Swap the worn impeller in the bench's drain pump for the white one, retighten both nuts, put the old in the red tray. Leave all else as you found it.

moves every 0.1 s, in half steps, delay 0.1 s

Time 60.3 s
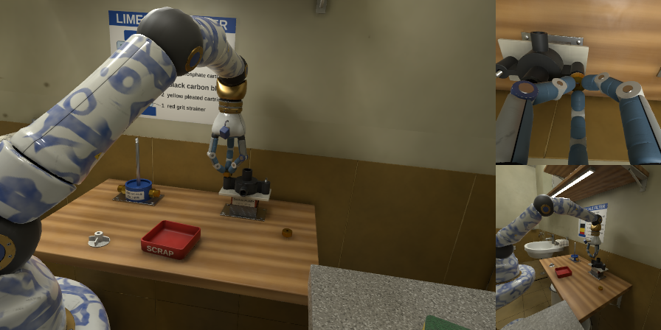C519 R496571459500600501412500548010t500487644i512506645m489506645e475497381

R501508497498392501500e524516493
R501508497498394501500e520516495
R501508497498394501500e520516495
R501508497498394501500e520516495
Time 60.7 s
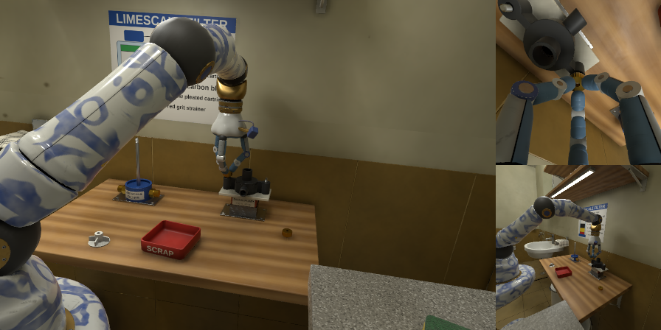C519 R496571459500600500407500462010t500487644i512506645m489506645e481501379

R502508499500394500500e520516495
R502508499500396500500e519516496
R500508500498410501500e518516499
R500508500498430501500e513514499
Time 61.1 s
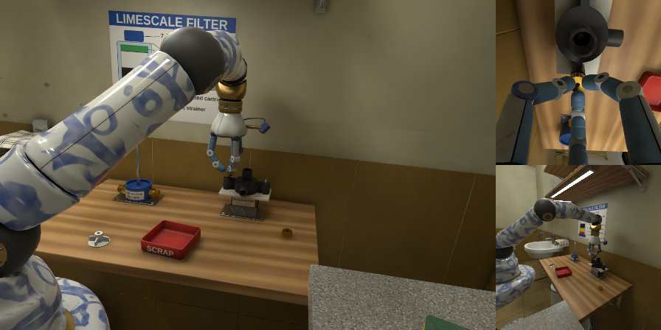C519 R496571458500600500457500410010t500487644i512506645m489506645e485504378

R500508500500460500500e509508499
hold
hold
hold
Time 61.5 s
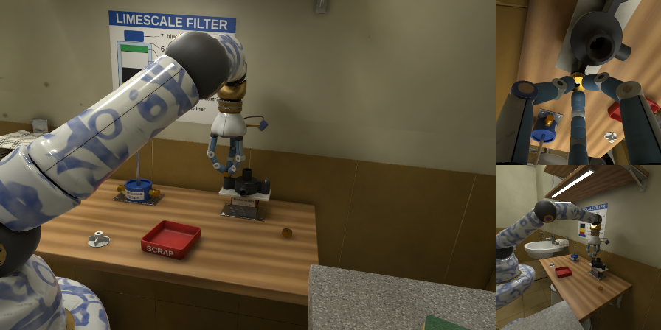C519 R496571458500600500473500404010t500487644i512506645m489506645e486505378

R501506502t500523484i468482472m531483473
R501502502500504500500t500512493i481490487m518490487
R500500500500520500500t500497501i499500499m500500499
R500498500500540500500t500491503i506504502m493504502
R501498502500572500500t500490503i507505502m491505502
R501498502500598500500t500490503i507505502
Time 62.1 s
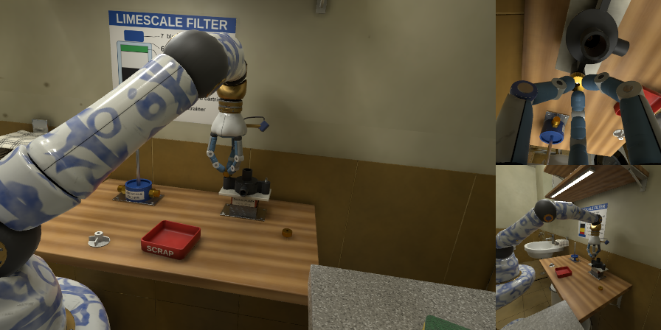C519 R496570458500600500453500412016t500484645i514508645m486508645e484503379

R500500500501610497500t500494502i503502501m497502501
R499500498501612497500t500499500
R499498498500612500500t500502499e484488505
R500498500500612500500
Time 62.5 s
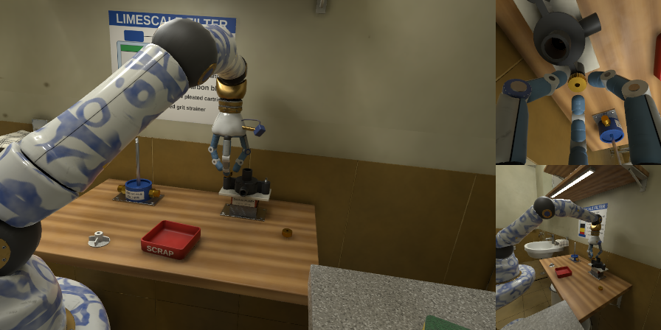C519 R496571458500600500407500464029t500476647i519511647m481511647e480500379

R500500500500612500500t500502500
R500500500499612498500
R500500500501612497500
R500500500501612497500e484492505
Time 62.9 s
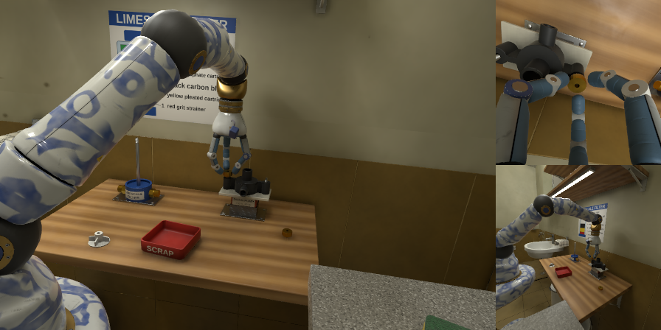C519 R496570458500600500411500546027t500479647i519511647m481511647e476498381

R500498500500612500500
R501500502500612500500
R500500500502612499500
R499500498501612497500
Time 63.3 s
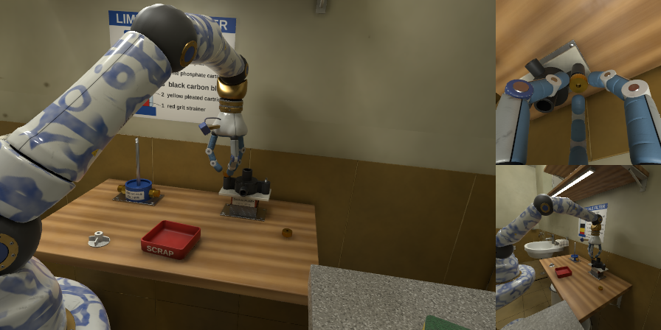C519 R496571459500600500475500597027t500479647i519511647m481511647e472496382

R500498500499612498500
R501500502500612500500
R500500500502612499500
R501498497501614497500e486494504
